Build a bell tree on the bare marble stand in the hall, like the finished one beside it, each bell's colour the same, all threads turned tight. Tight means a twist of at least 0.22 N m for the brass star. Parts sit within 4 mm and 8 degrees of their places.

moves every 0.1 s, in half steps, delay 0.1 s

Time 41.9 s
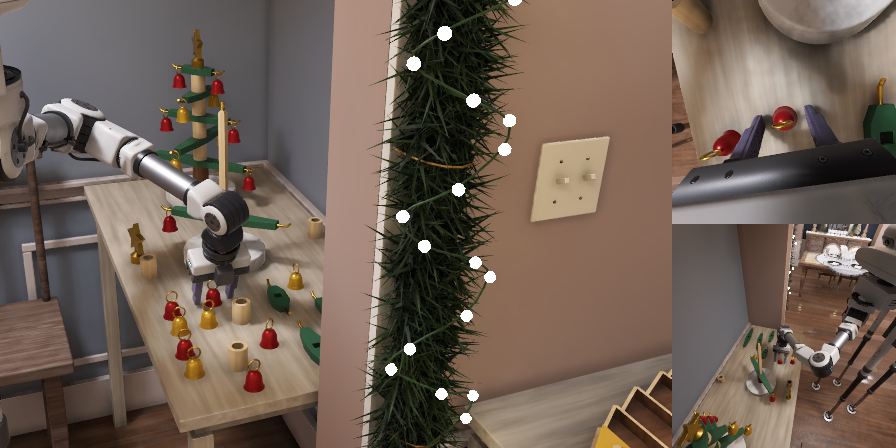C524 R447698595484593534590500544056e380619618

R500500500500500500460
R500500500500500500460
R500500500500500500460
hold
R500500500500500500460
R500500500500500500465
hold
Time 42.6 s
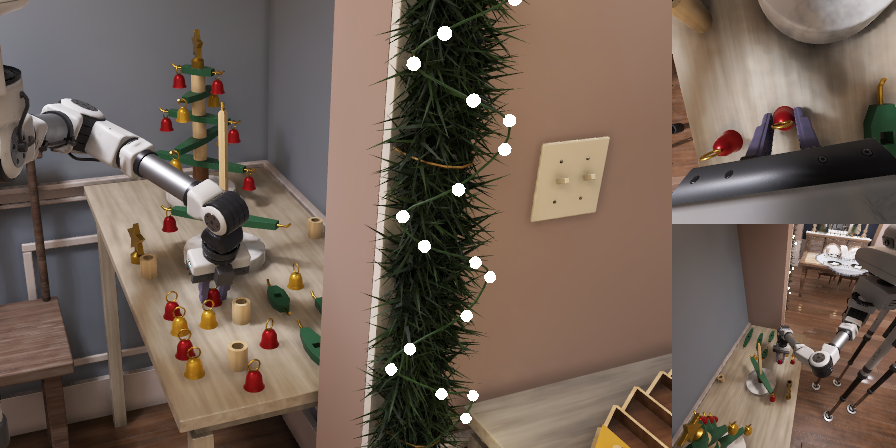C524 R447698595484593534590500544028e380619618

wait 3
R502482499
R505464503
R517444507500498500500
R532434516500494500500
R562442527500484500500
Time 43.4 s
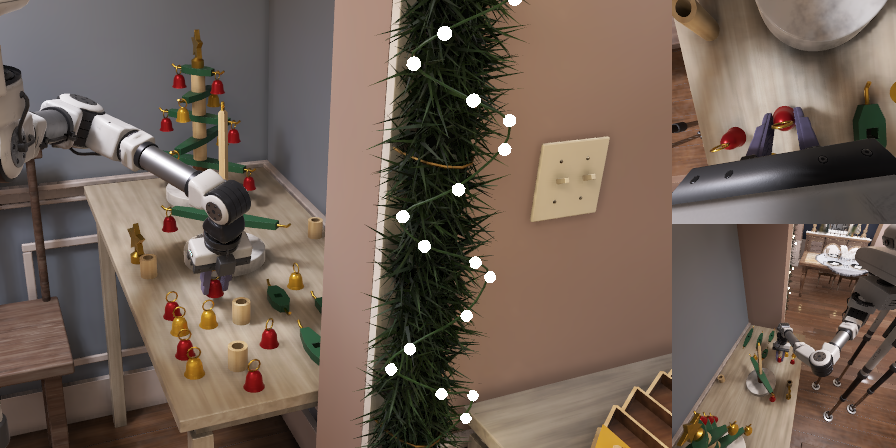C524 R449689596483593533589500545028e382614619

R589454540500472500500
R608466547500462500500
R614474552500454500500
R612478558500446500500e611472467
R607482566500444500500e609470459
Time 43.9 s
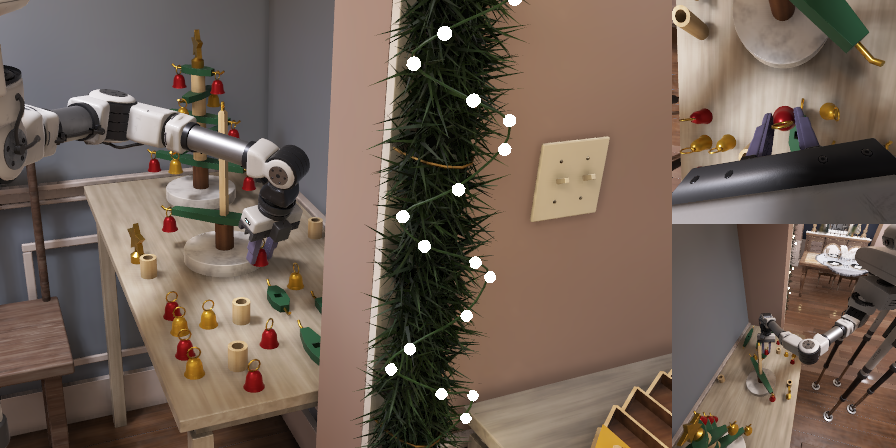C524 R477678609471593524566501575028e406611613

R588492570501450498500
R557506566502458499500
R520512552502472499500
R493512533502484499500
R487508519502492499500
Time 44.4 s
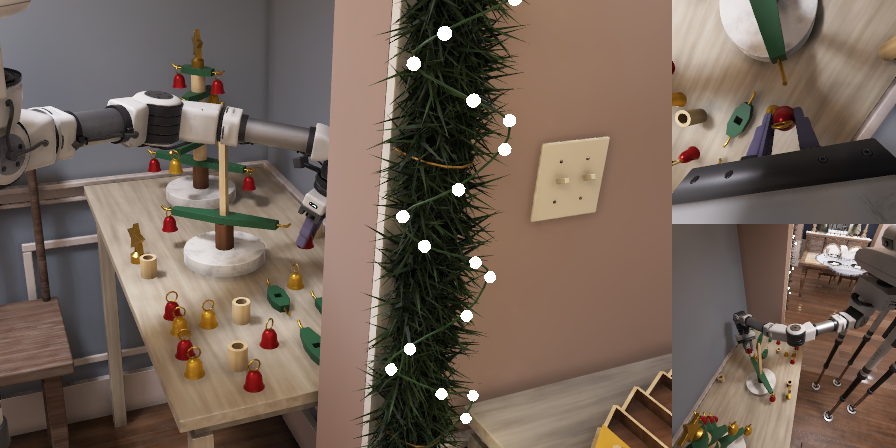C524 R489679623465593514539500592028e421610606

hold
hold
R500502500
hold
hold
R488500508
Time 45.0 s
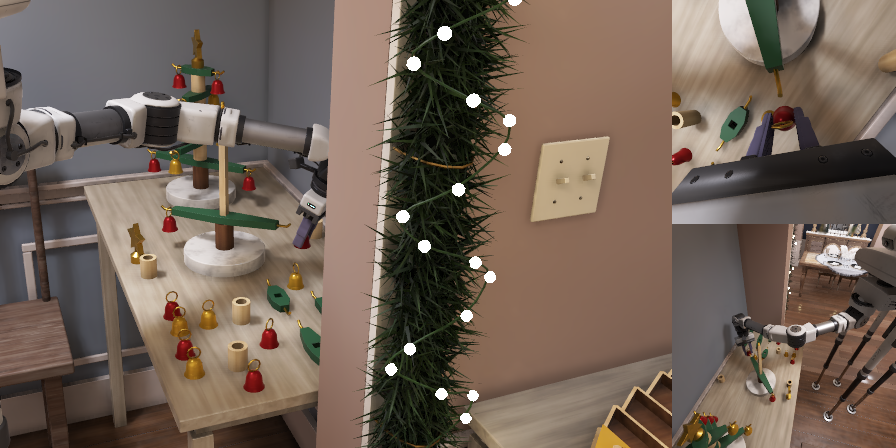C524 R489679624465593514537500593028e420610607

R475500516499502498500
R468502520
R468506518
R471508515
R474510510
